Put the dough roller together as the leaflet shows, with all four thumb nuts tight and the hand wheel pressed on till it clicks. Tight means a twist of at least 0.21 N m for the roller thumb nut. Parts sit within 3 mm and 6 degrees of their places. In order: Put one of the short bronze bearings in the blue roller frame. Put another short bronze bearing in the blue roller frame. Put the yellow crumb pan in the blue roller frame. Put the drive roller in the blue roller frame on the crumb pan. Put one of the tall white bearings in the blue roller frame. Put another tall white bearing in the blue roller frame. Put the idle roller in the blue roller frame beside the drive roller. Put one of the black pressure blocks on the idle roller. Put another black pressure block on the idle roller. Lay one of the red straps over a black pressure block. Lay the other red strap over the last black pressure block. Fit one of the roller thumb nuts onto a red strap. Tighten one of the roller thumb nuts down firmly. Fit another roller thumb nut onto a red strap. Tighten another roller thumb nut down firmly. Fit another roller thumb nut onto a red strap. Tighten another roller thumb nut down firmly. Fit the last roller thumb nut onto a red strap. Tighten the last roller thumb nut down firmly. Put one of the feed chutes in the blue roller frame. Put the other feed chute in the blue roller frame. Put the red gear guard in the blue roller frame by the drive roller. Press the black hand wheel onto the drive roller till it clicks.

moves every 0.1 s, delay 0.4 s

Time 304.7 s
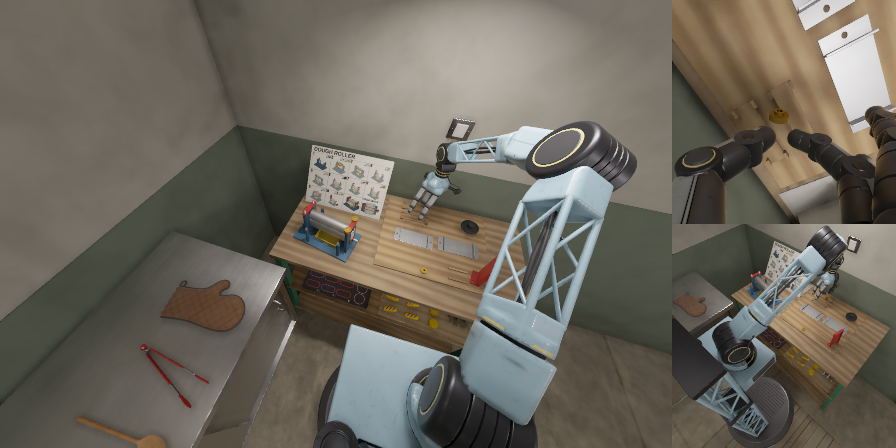C552 R609694438502600500426501433008t500480673i530595677m500512673r470595676e616564339 E517552

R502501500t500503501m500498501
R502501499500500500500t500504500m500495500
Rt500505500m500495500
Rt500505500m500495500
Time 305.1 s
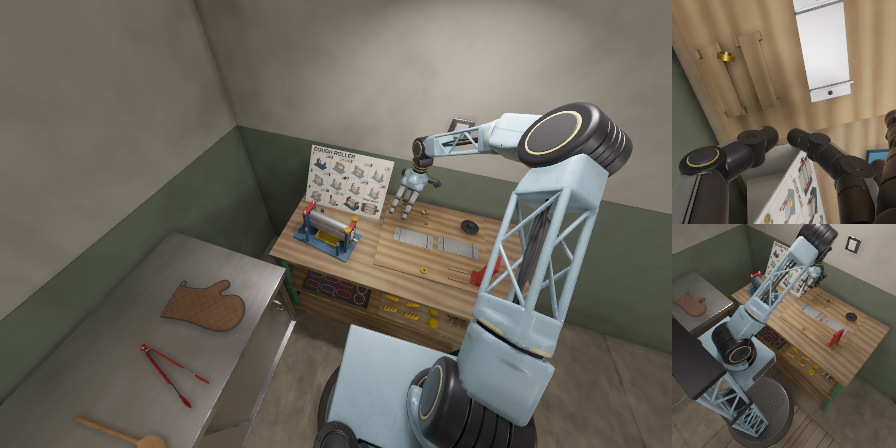C552 R585687436502600500442501419011t500481675i530617663m500515677r470618663e608556338 E517552

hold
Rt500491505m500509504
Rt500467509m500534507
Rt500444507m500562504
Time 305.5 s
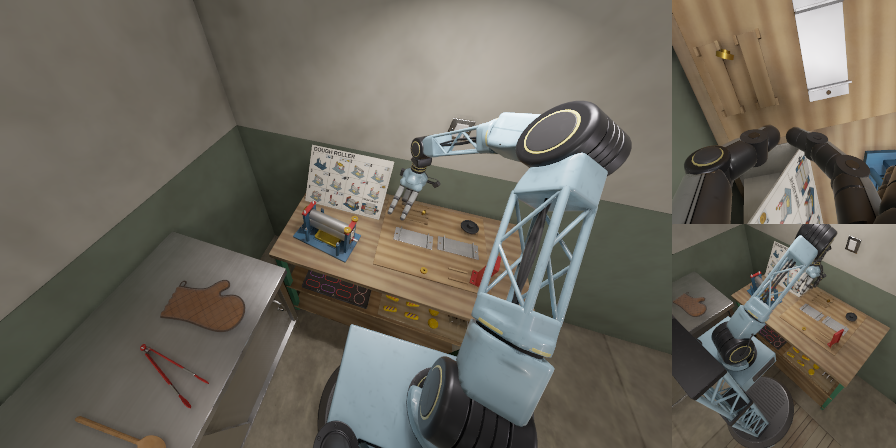C552 R585687436502600500442502419004t500484676i530624657m500512678r470624657e607556338 E517552

Rt500439499m500567497
Rt500455494m500546493
Rt500470491m500524493
Rt500484494
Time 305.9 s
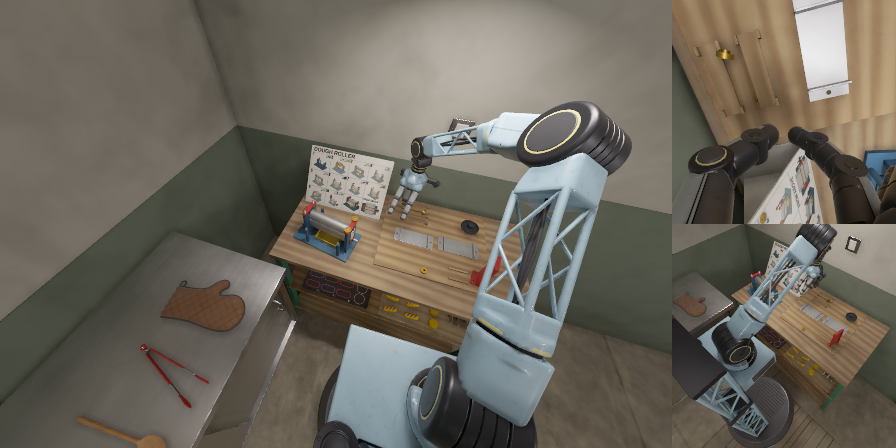C552 R585687436502600500442501419021t500477681i530624657m500521683r470624657e607556338 E517552

Rt500489496
R501499500t500496498m500500499
R501494500t500502499m500495500
R503490500t500507499m500492500
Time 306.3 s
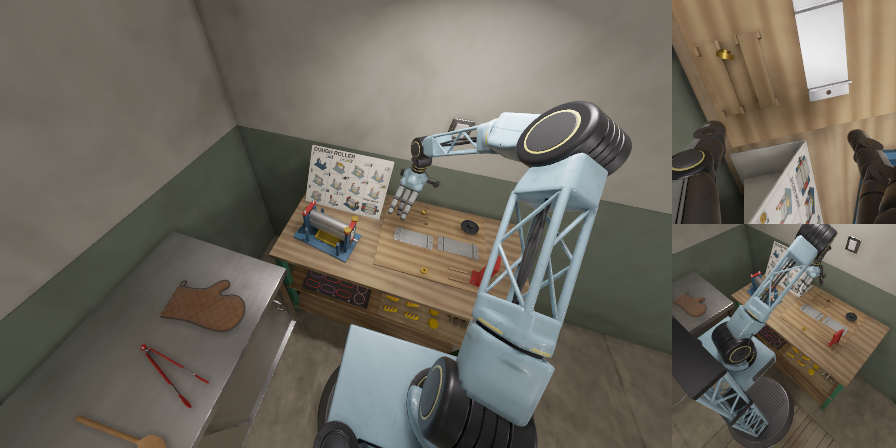C552 R585687436502600500442501419145t500418680i530624657m500586680r470624657e607556338 E517552

R514495504500502500500t500509499m500490500
R528507508500505501500t500510499m500490499
R540522513500507501500t500509500m500490500
R545532515500508501500t500507500m500490500
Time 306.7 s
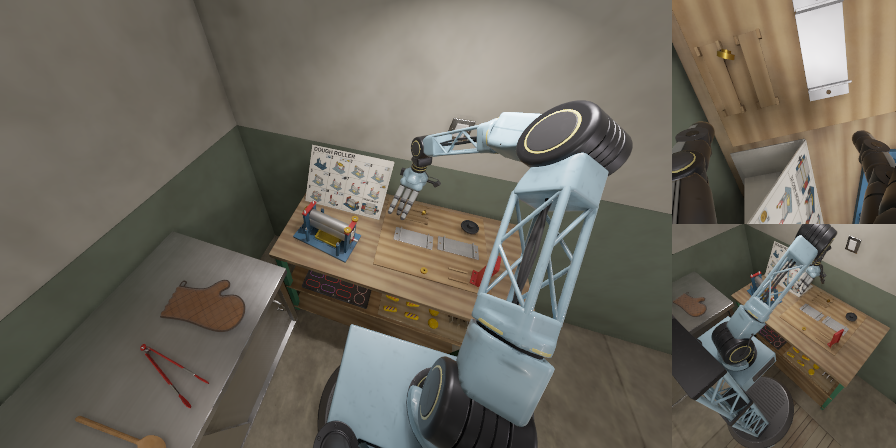C552 R585687436502600500442501419152t500410677i530624657m500589678r470624657e607556338 E517552

R545538515500508501500t500506500m500490500
R545540514500508501500t500506500m500489500
R540538513501506500500t500507499m500489500
R532534510501505500500t500508499m500489500
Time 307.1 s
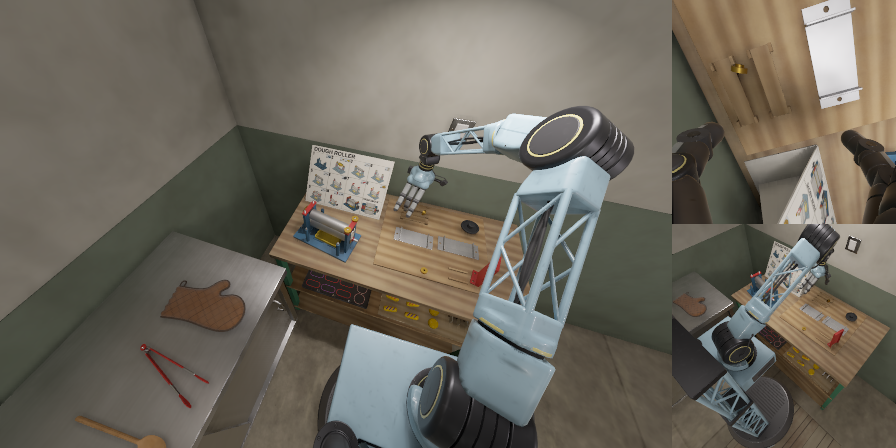C552 R595688439502600500437501422128t500422676i530625657m500574678r470624657e611560339 E517552

R518527506t500508500m500489500
R508520502t500508500m500489500
R502512500t500509500m500488494
R501506500t500509500m500488489
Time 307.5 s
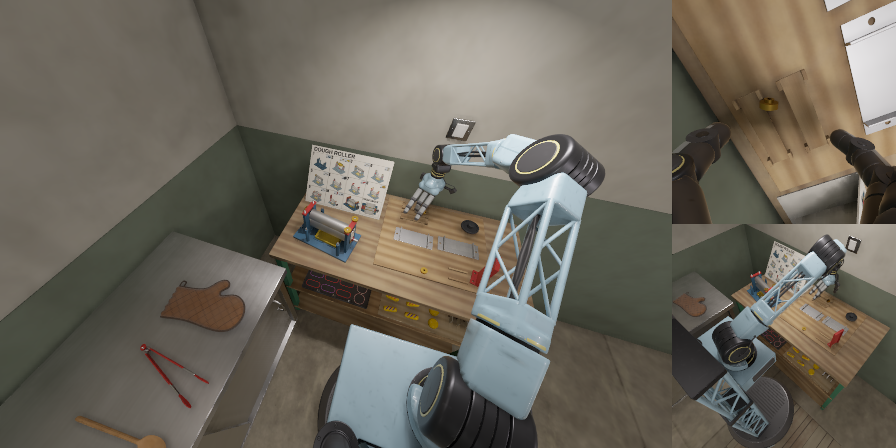C552 R613704445500600499429499430108t500430676i530625657m500561678r470624657e618576345 E517552

R501503500t500510500m500489485
Rt500509500m500491488
Rt500509497m500496493
Rt500510492m500497497
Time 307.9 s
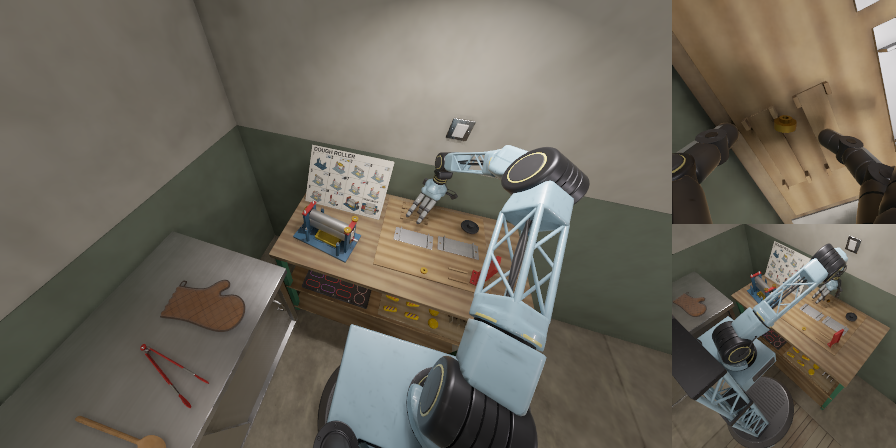C552 R618712447500600499427499431088t500437676i530625657m500549678r470624657e620584347 E517552

Rt500511487m500498499
Rt500510485
Rt500510489
Rt500503500i500499501m500496499r500499500
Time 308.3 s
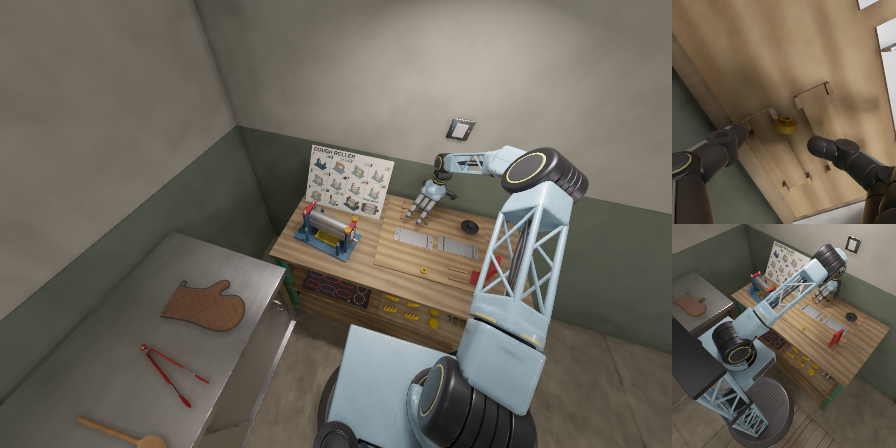C552 R618713447500600500427500431061t500449676i530625657m500533661r470624657e620584347 E517552

Rt500495506i500501500m500499500r500500499
Rt500497501r500501499
Rt500503496
Rt500502497i500499501m500499500
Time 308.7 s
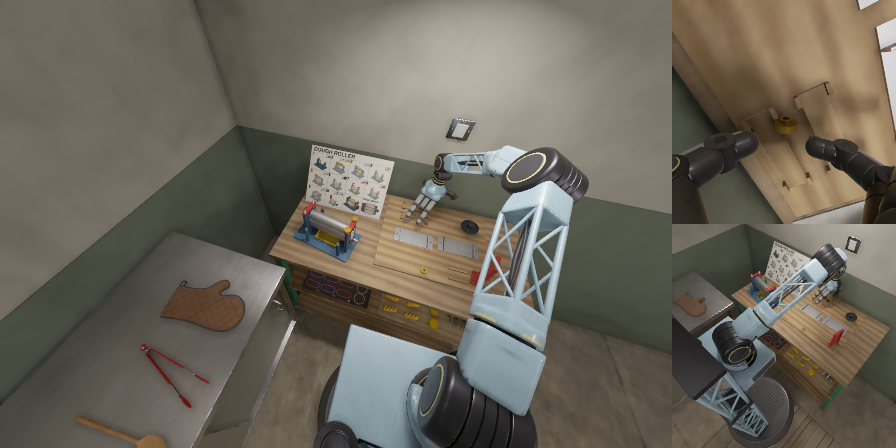C552 R618713447500600500427500431045t500464660i530625657m500532660r470624657e620584347 E517552

Rt500503498i500498502m500495498r500501499
R500503499t500501498i500500499m500501500r500503497
R500505499t500500499m500500499r500502498
R500506498t500502499i500502498m500503501r500505496
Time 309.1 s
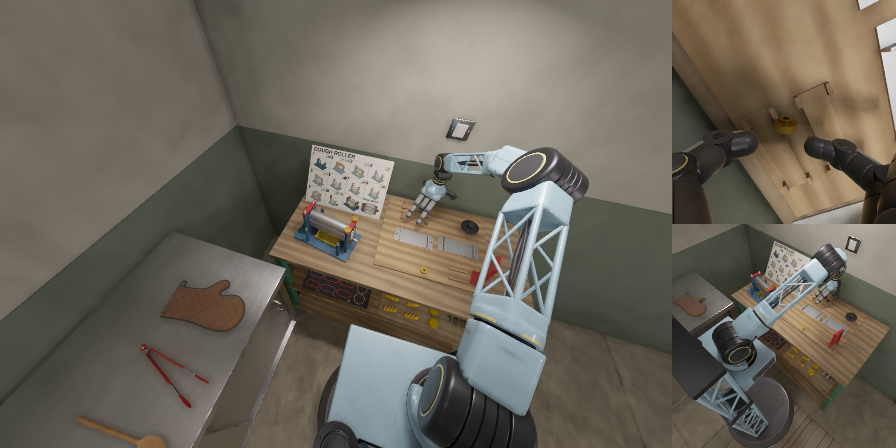C552 R618713447500600500427500431044t500463661i530625657m500530660r470621660e620584347 E517552

R501507498i500503497
R501507499i500503497r500503497
R501507500i500505496
R500506500i500503497
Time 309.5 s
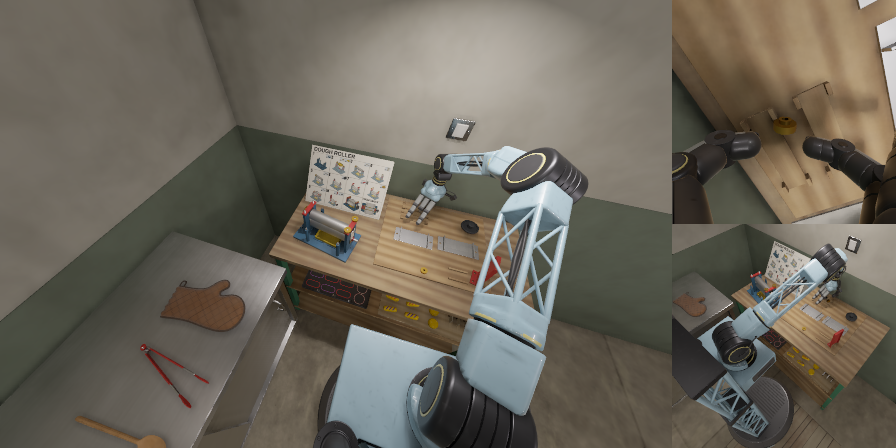C552 R618713447500600500427500431040t500465658i530622659m500529659r470621660e620584347 E517552

R501507499
R501507499i500505496
R501507500i500505496
R501507500
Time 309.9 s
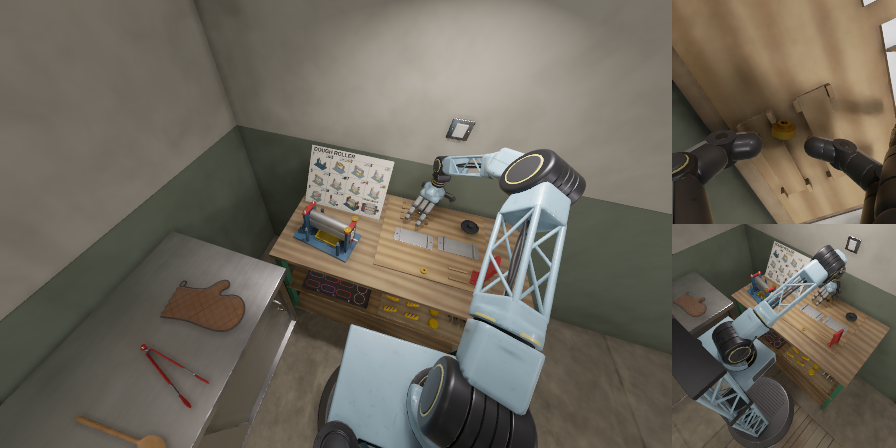C552 R618716446500600500427500431041t500466658i530620661m500531660r470625657e620586348 E517552

R501507499
R501506499
R501504500
R501503500
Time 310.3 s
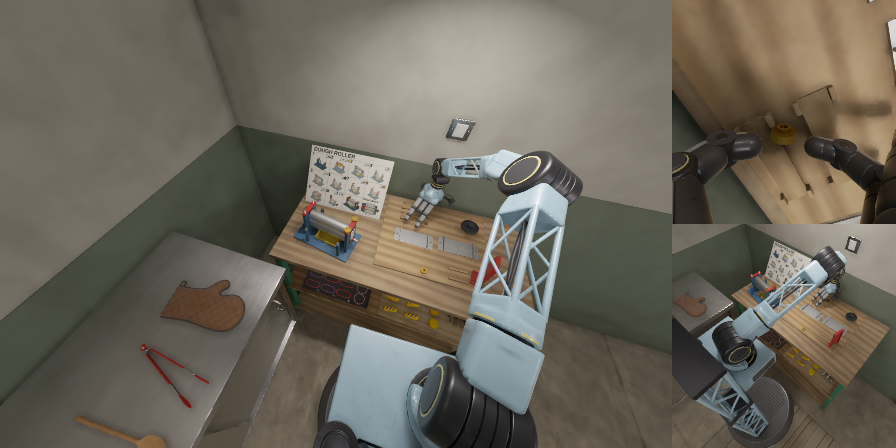C552 R618718446500600500427500431041t500467658i530621661m500531660r470625657e620587348 E517552

hold
hold
hold
Rt500504500m500497500
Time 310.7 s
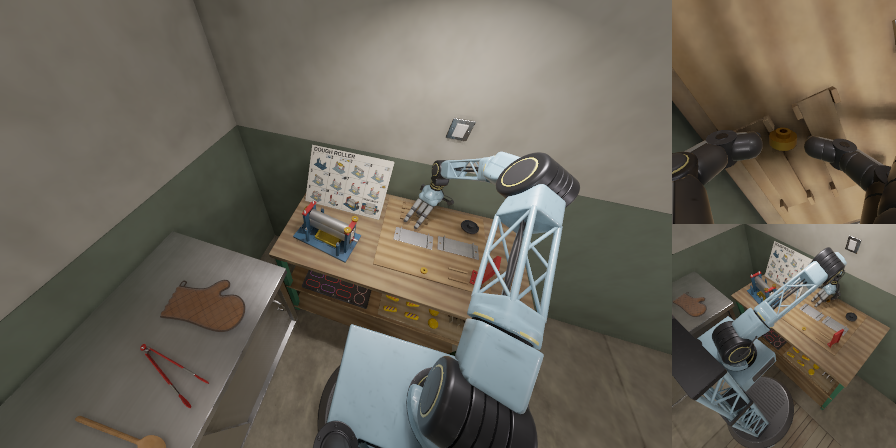C552 R618721446500600500427500431041t500467658i530624657m500531660r470625657e620588349 E517552

Rt500506500m500495500
hold
Rt500504500m500495500
Rt500503500m500495500
Rm500495500
Rt500503500m500495500
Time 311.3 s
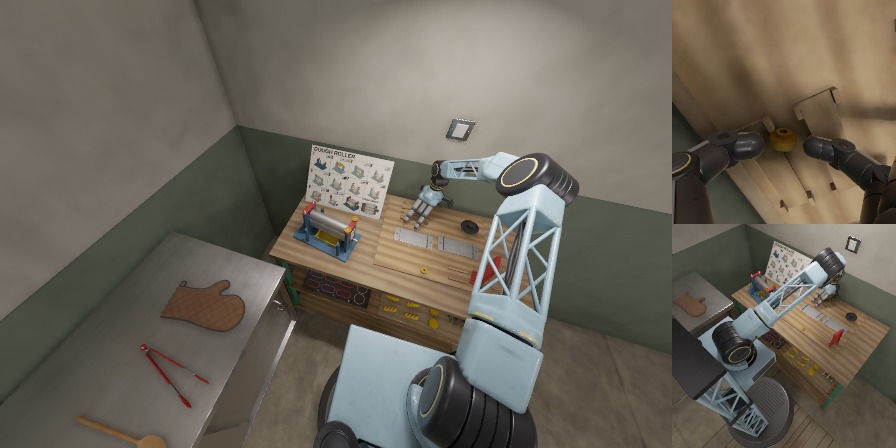C552 R618721446500600500427500431036t500469658i530624657m500528660r470625657e620589349 E517552

Rt500504500m500495500
Rm500500501
Rt500504499m500501500
Rt500500499m500497499r500499501
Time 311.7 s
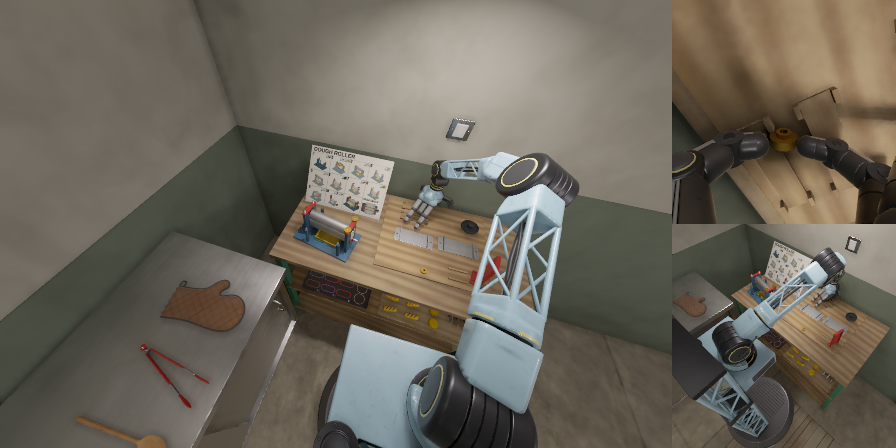C552 R618721446500600500427500431026t500473658i530624657m500522660r470625657e620588349 E517552

Rt500501498i500497503m500493497r500494505
R501498500i500494505r500493506
R501492500t500502499i500494505r500492506
R504484498500498500500t500503499i500494505m500494498r500492506
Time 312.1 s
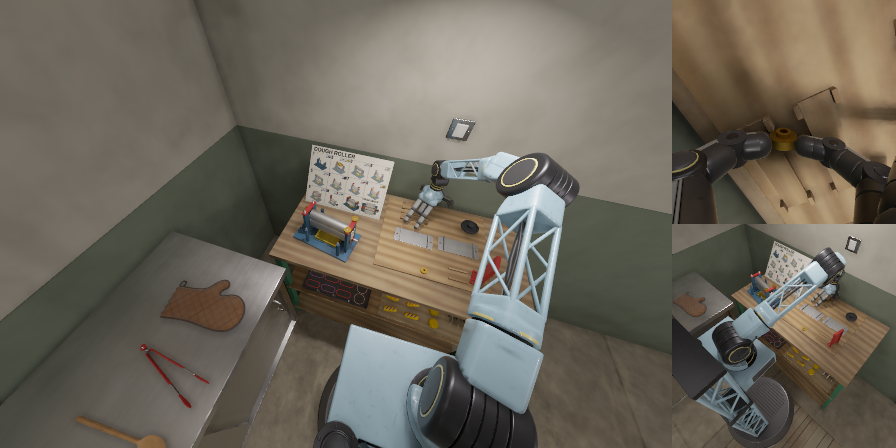C552 R618721446500600500427500431022t500476658i530624657m500521661r470625657e620588349 E517552

R511477493500494500500t500504499i500492506m500493497r500492506
R524477486500488501500t500505498i500492506r500492505
R539484478500480501500i500493505m500491496r500492505
R546498474500476500500t500506498i500493505r500492505
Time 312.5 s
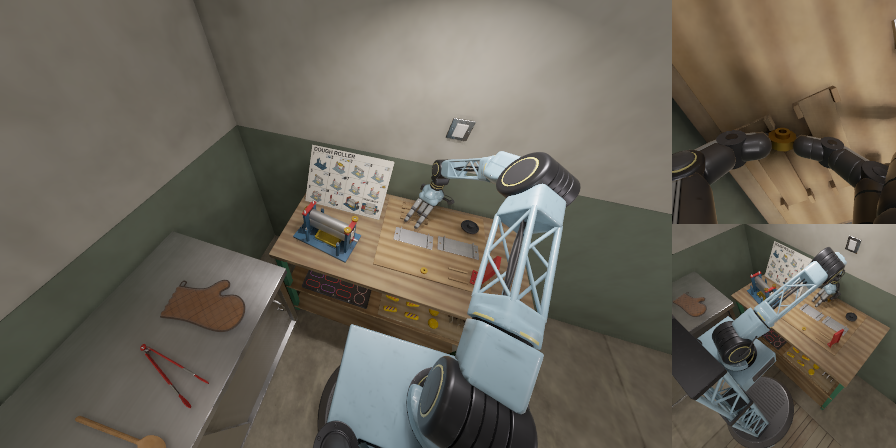C552 R618720446500600500427500431021t500475658i530619662m500519660r470618662e620587348 E517552

R540514478500476500500i500494504r500492505
R526522485500480500500r500492505
R513523493500487500500
R505516498500494500500i500498501r500496502
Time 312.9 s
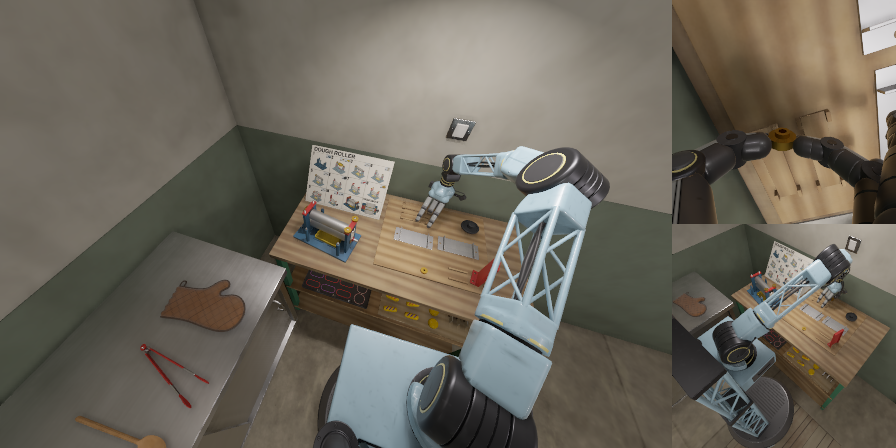C552 R627711440500600500441500419020t500475658i530611668m500519660r470608669e627581341 E517552

R501509500500498500500
R501505500
Ri500498501r500498500
hold
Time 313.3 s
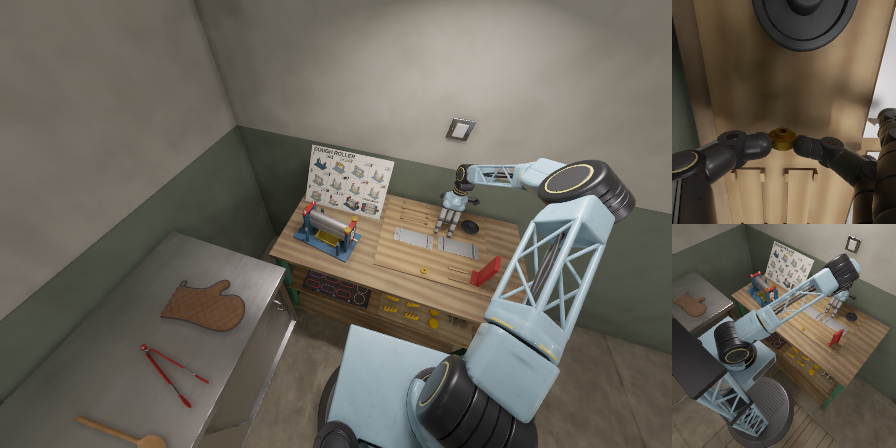C552 R639718433500600500467500406020t500476658i530605672m500519661r470599675e636585336 E517552

hold
R500502499i500498501r500499500
R501504499
R501505499
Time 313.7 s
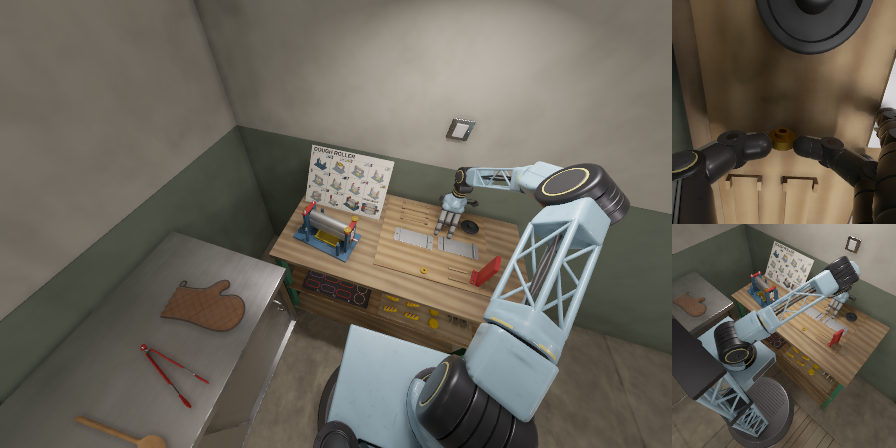C552 R639720434500600500469500405020t500476658i530603673m500519661r470596676e636587337 E517552

R501505500i500498501
R501505500500500499500
R501500500500500500500
hold
hold
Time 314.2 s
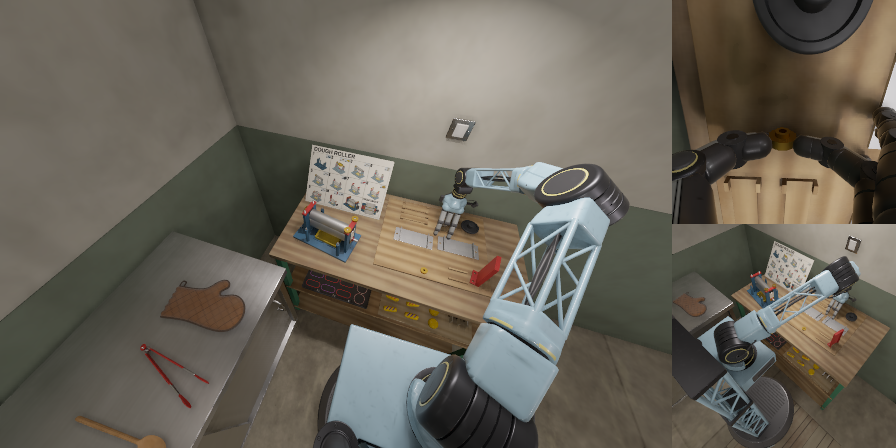C552 R639721433500600500468500405020t500476658i530602674m500519661r470594676e636587337 E517552

hold
hold
hold
Rt500503499m500494497
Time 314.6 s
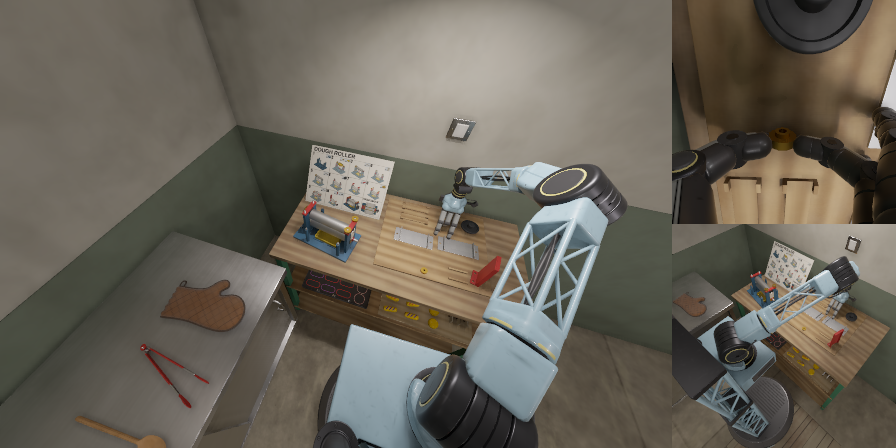C552 R639721433500600499468499405020t500476658i530601674m500519661r470594676e636588337 E517552

Rt500501500i500499500m500498500
Rt500499500i500501500m500501500
Ri500501500
Rt500498500i500499500m500501500
Ri500500499m500502500
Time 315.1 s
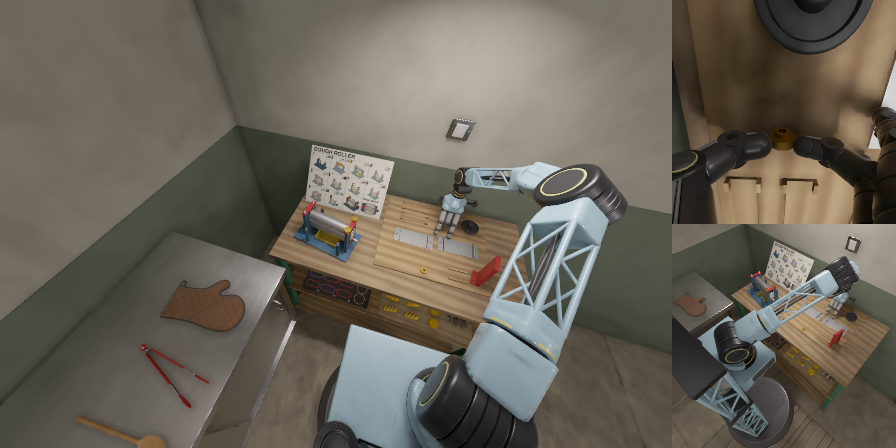C552 R639721433500600500468500405020t500476658i530601674m500519661r470594676e636588337 E517552

Rt500496500i500503498m500505500r500504498
Rt500493500i500507496m500508500r500513493
Rt500491500i500516490m500509499r500517491
Rt500494500i500516489r500520488
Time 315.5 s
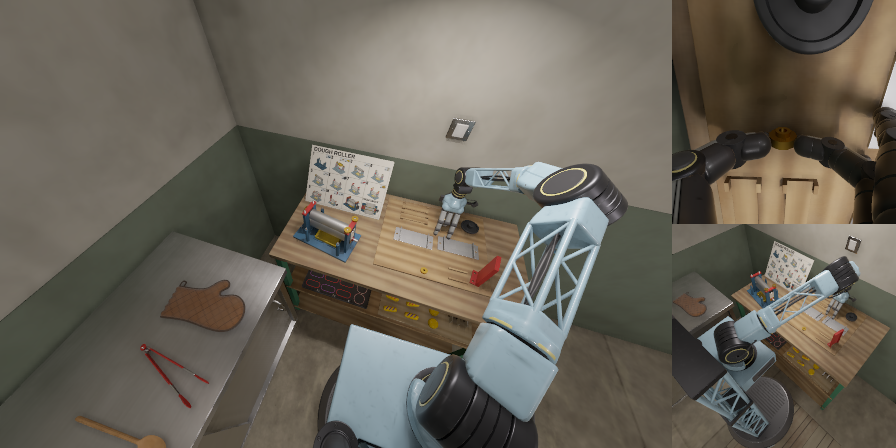C552 R639721433500600500468500405022t500475658i530601674m500520661r470594676e636588337 E517552

Rt500498500i500513490
Ri500508493r500510492
R501502500500500499500i500505495r500508494
R500502500499500497500i500503497
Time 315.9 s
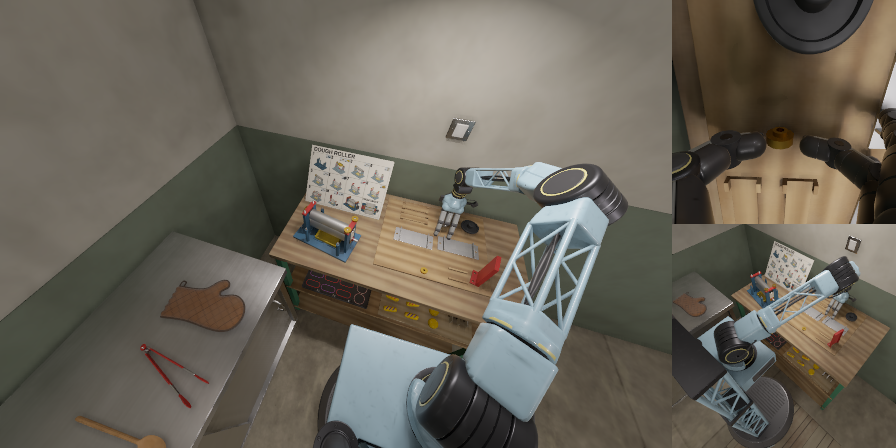C552 R639721433500600500468500405032t500470658i530606671m500526661r470602672e636588337 E517552

R499501500497499495500i500502498
R499501500495499492500
R500502501494499488500
R498503502493499485500
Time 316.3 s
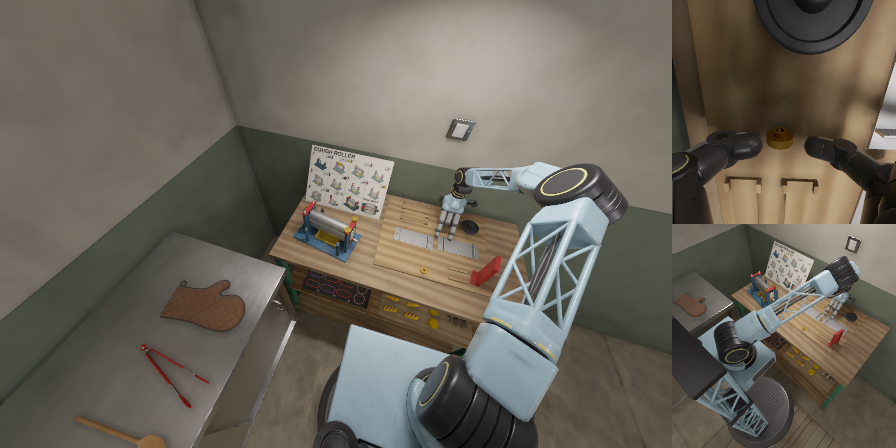C552 R639721433501600500468500405041t500467658i530622659m500531660r470621659e636587337 E517552

R498503502491499483500
R498503502491499482500
R498503501491499482500
R498502501491499482500
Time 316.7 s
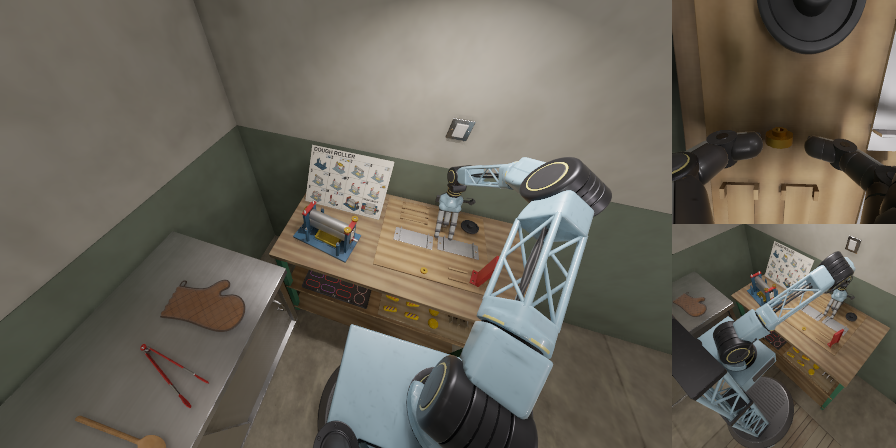C552 R639721433512599494469498405041t500467658i530624657m500531660r470624657e628586343 E517552

R498502501491499483500r500500499
R499503502493500486500
R499503501495500489500r500501498
R500502500496499493500r500503497
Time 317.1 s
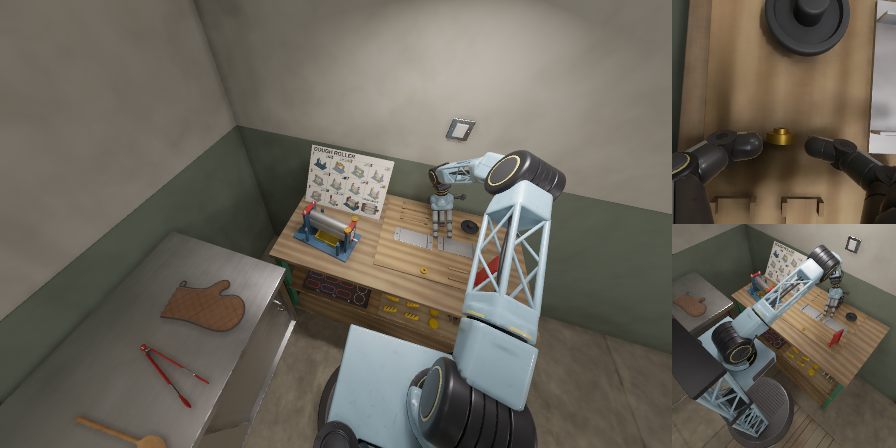C552 R639722434535592482470493405041t500467658i530624657m500531660r470624657e612589353 E517552

R500502500498499496500r500503497
hold
R501501499500500499500r500503497
Rr500503497
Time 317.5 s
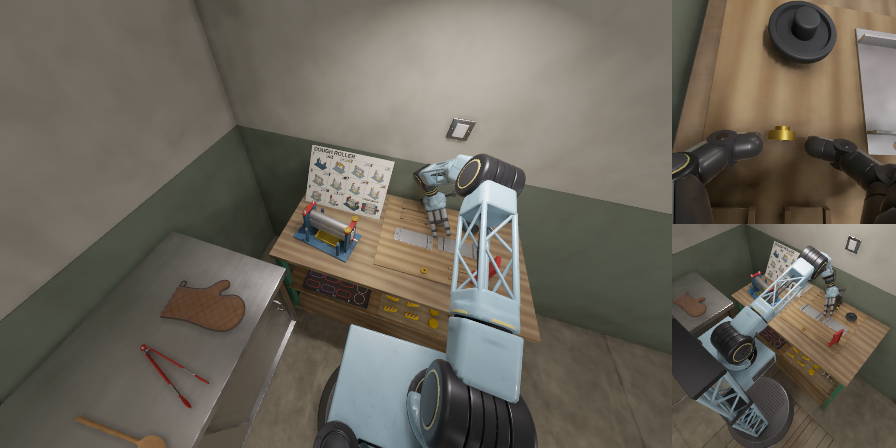C552 R638722434553581473469489406041t500467658i530624657m500531660r470620661e600596360 E517552

Rr500503497
Rt500503500m500498500r500507494
Rt500506500m500495500
hold
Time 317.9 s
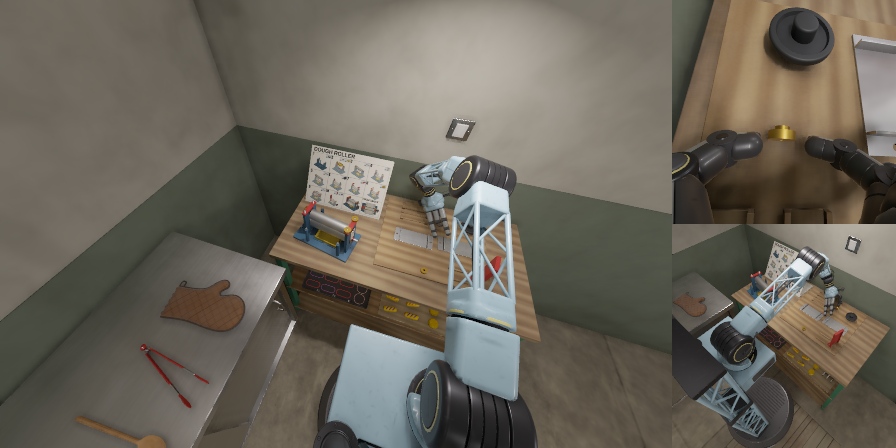C552 R638722434556578472469489406041t500467658i530624657m500531660r470619662e597597361 E517552

Rt500504500m500495500
Rt500503500m500495500
Rm500495500
Rt500503499m500495500
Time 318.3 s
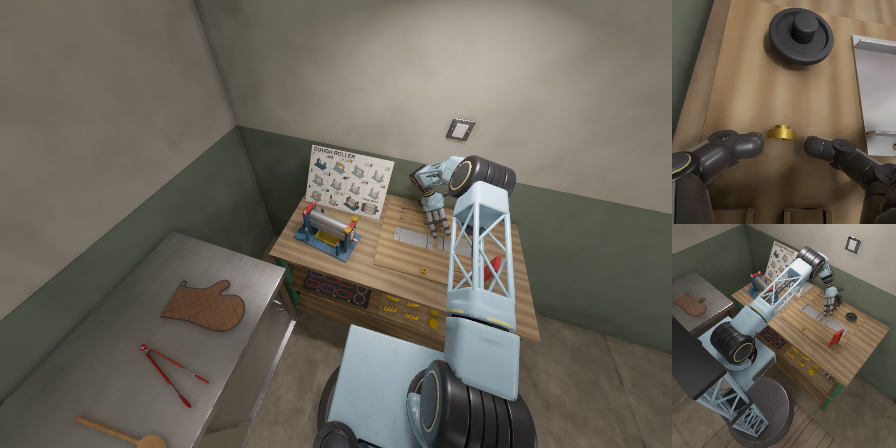C552 R638722434556578472469489406037t500469658i530624657m500529660r470622660e597597361 E517552

Rt500504499m500495500
Rm500495500
Rt500504500m500495500
Rt500500499m500498499
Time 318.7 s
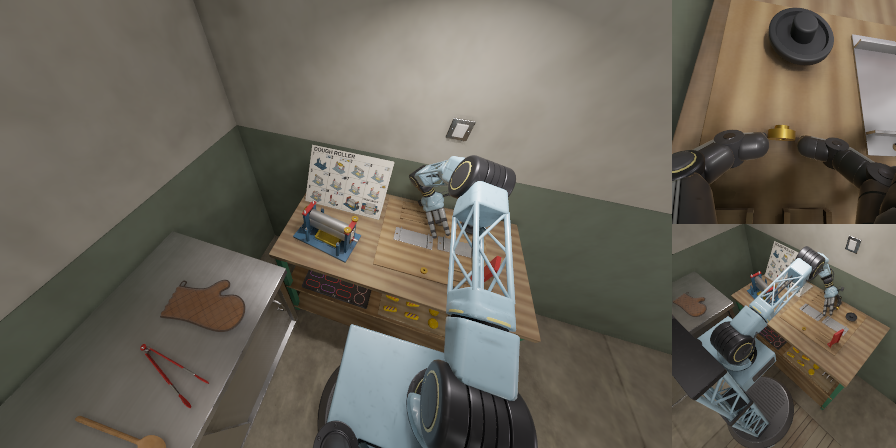C552 R638722434556578472469489406026t500473658i530624657m500523660r470625657e597597361 E517552

Rt500502498i500497503m500495497r500498502
Rt500503497i500494505m500493495r500493506
Rt500504498i500492506m500493496r500490508
R501499500t500506498i500492506m500492497r500491507
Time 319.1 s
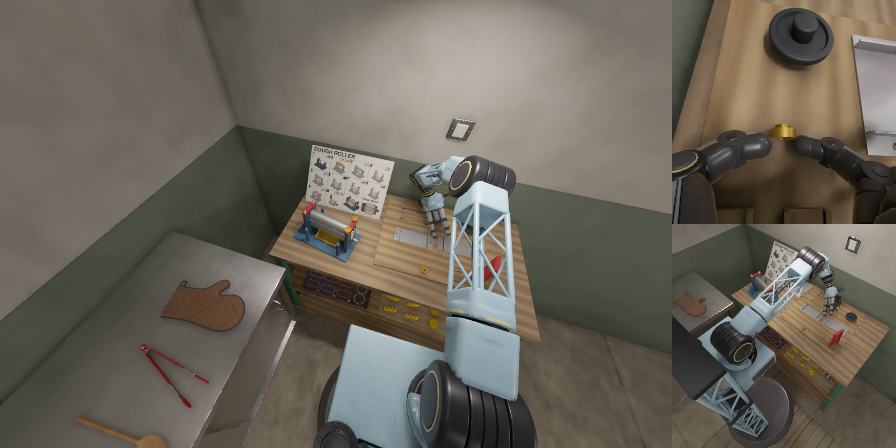C552 R638722434556578472469489406020t500476658i530624657m500519661r470625657e597597361 E517552

R501492500i500492506m500492497r500492506
R498485497i500492505r500492505
R489480491501501503500i500492505r500492505
R478482483502503509500i500492505r500492505
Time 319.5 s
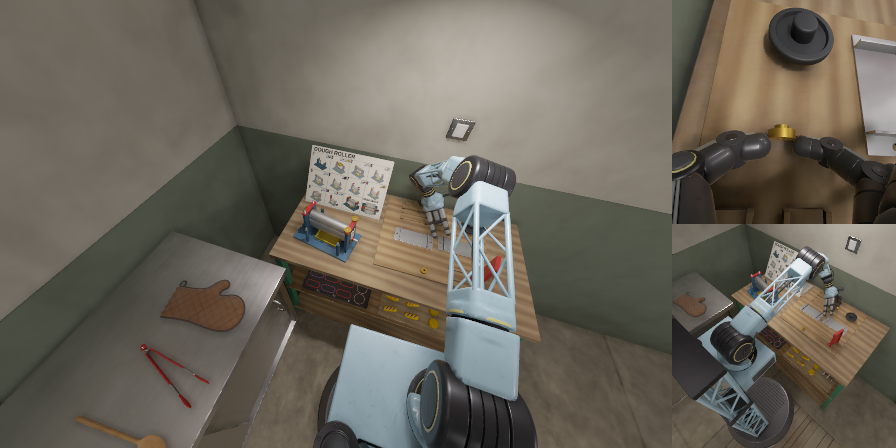C552 R638722434556578472469489406020t500475658i530619661m500518660r470619662e597597361 E517552

R468487475504508519500i500493504r500492505
R461494469506511528500i500493504r500493504
R457498466508512531500i500493504e545469467
R455499465508512531500
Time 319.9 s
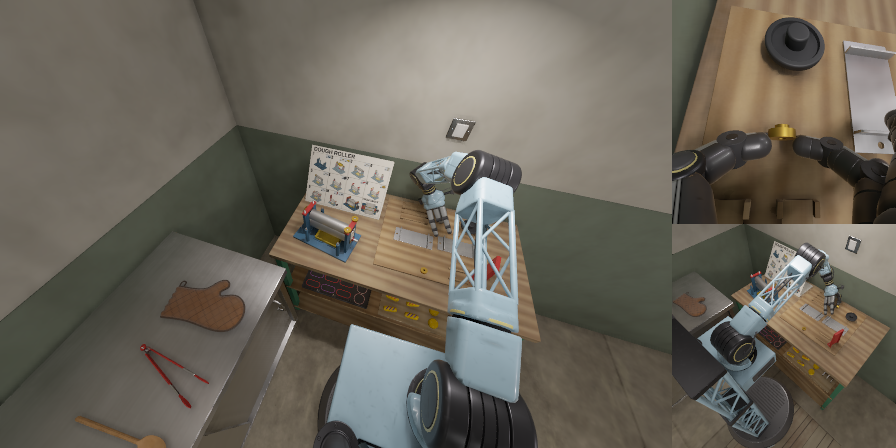C552 R636716433555579472469489406020t500475658i530609668m500519660r470608669e597591359 E517552

R453500464508512530500i500494503m500491496r500498501
R452501464509511529500
R452502463509510528500
R453502463510510527500
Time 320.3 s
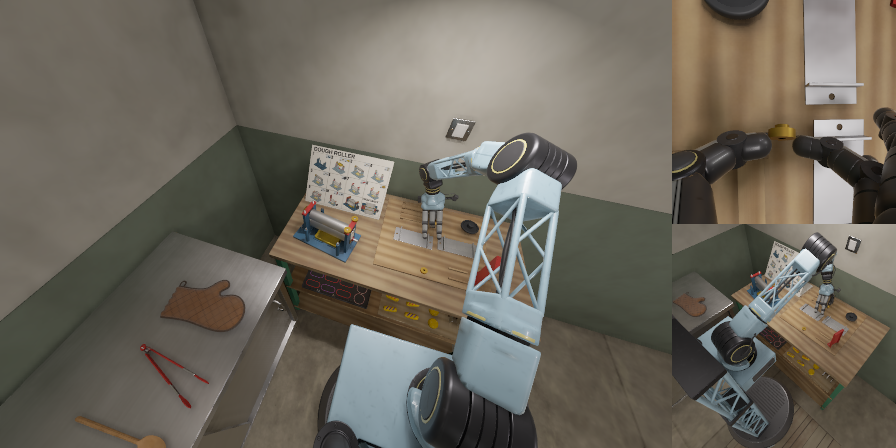C552 R619713421522594476461486409020t500475658i530600673m500519660r470600674e611575348 E517552

R456503465510510526500e542507466
R458504467510509525500
R462504471510509523500
R469504474510508521500
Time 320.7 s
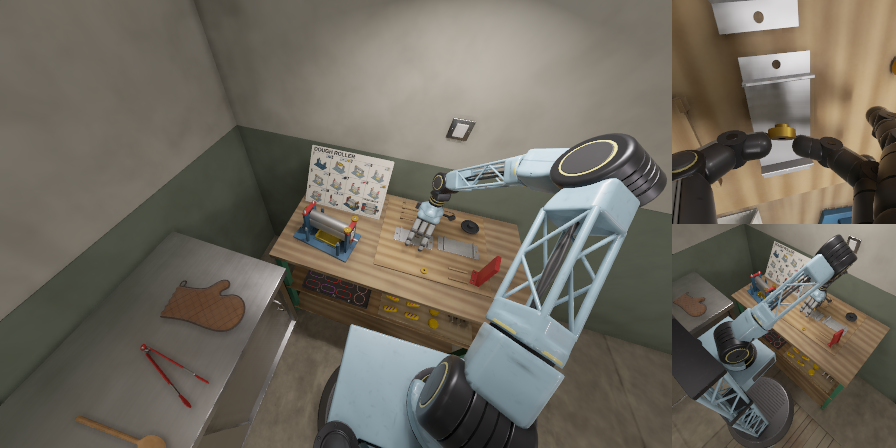C552 R597713406481598488454481413020t500475658i530595676m500518661r470599675e631568330 E517552

R474504477510508520500
R474505479510508520500
R472506478510507518500
R470508477509506516500
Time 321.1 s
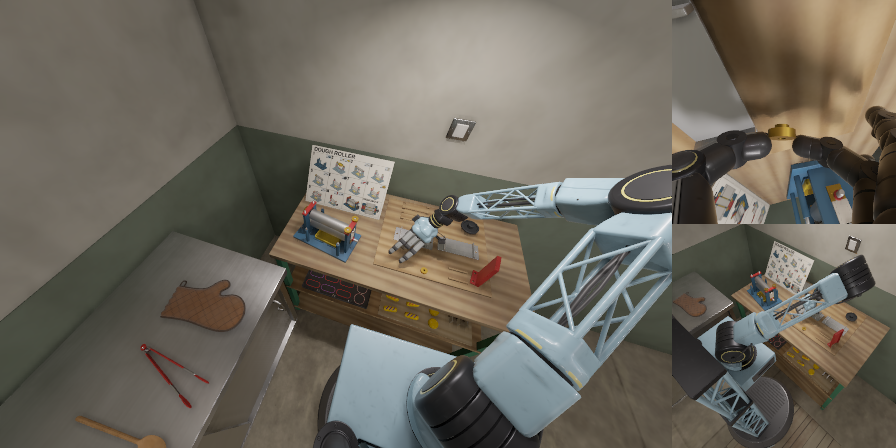C552 R579714394454588505450478416020t500475658i530595676m500518661r470598675e651574314 E517552

R474509480507505513500
R483511486505504509500
R491510493503502505500e503529501
R497508498e499515507
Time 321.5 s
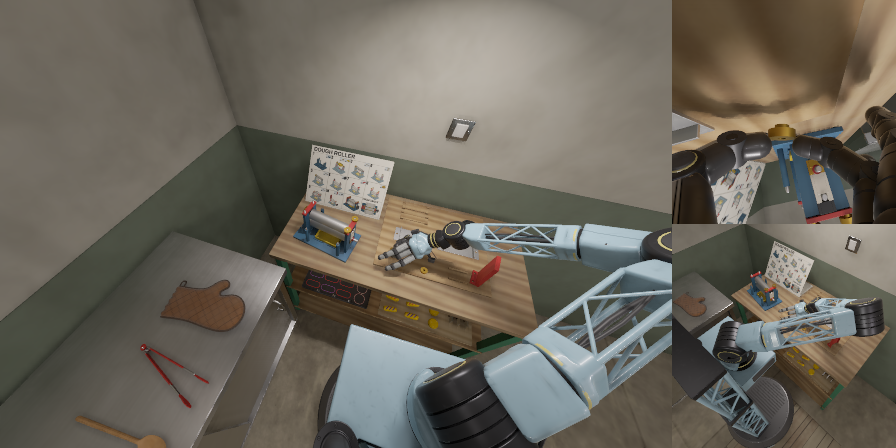C552 R564716384432569524446476419020t500475658i530595676m500518661r470598675e670595296 E517552

Re496505511
hold
hold
hold
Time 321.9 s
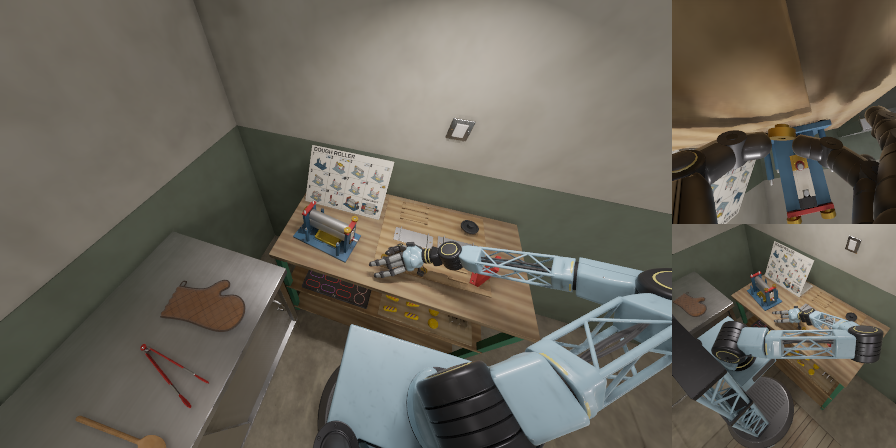C552 R556720378426558533445476420020t500475658i530595676m500518661r470598675e678615287 E517552

R501502499
R501503499
R501505500
R501505500
R501505500e496502512
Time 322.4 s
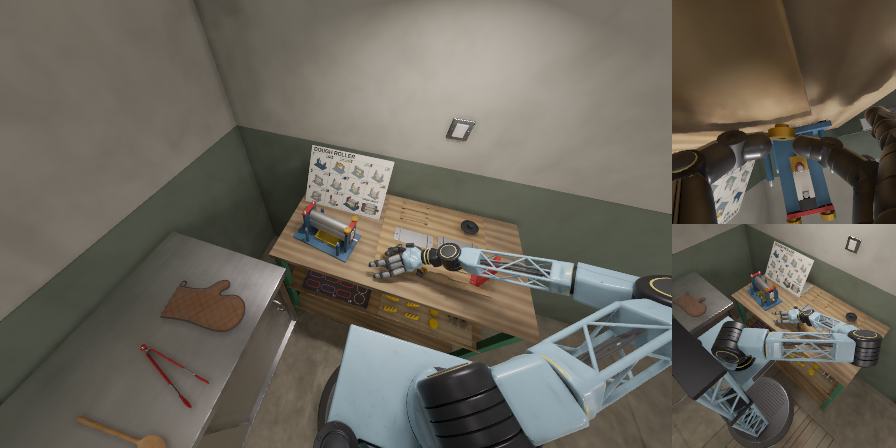C552 R555720378425557533445475420020t500475658i530595676m500518661r470598675e678618286 E517552

R502500500e493493516
R502500500
hold
hold
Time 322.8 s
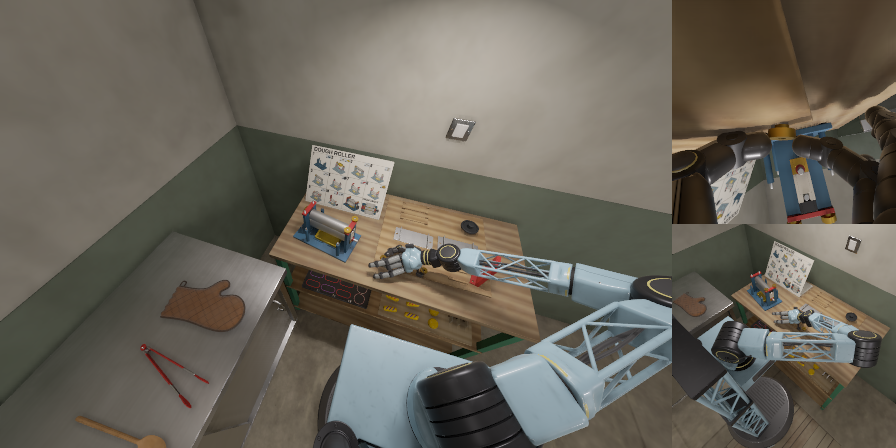C552 R555722378425557533445475420020t500475658i530595676m500519661r470598675e678619286 E517552

hold
hold
R501500500t500504498m500494497r500499500
Rt500501499m500498499
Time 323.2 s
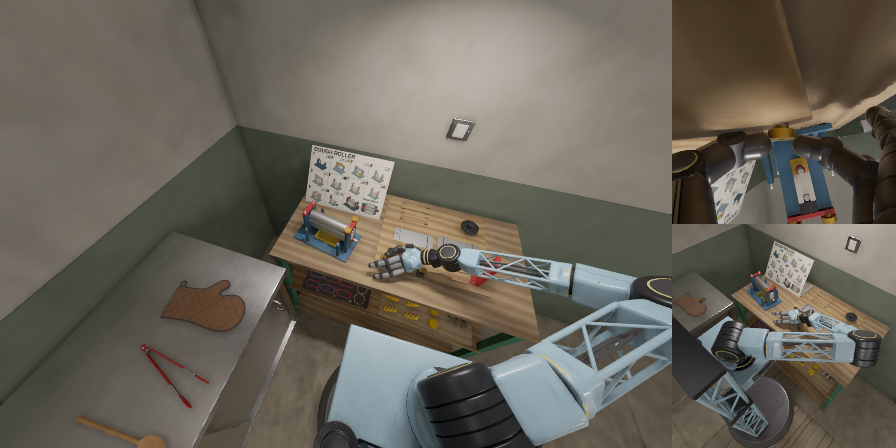C552 R555722378425557533445475420020t500476658i530595676m500519661r470598675e679619286 E517552

R501499500t500499500m500501500r500501500e495495513
R501498500r500501500e496496511
R502493499t500498500m500502500e495491511
R502487500t500497500i500509496m500504500r500507496e494481513
R501482500t500495500i500519490m500507500r500514491
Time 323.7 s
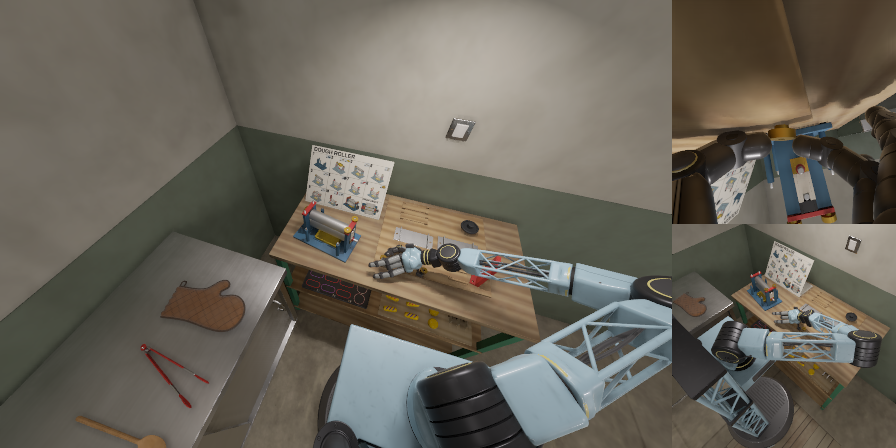C552 R555721378425557533445475420020t500475658i530595676m500519661r470597675e678619286 E517552

R500481499t500492500i500520488m500509499r500515490
R501486499t500493500i500516489m500508499r500515489
R501493500t500496500i500512491r500513490
R501498500i500509493m500503500
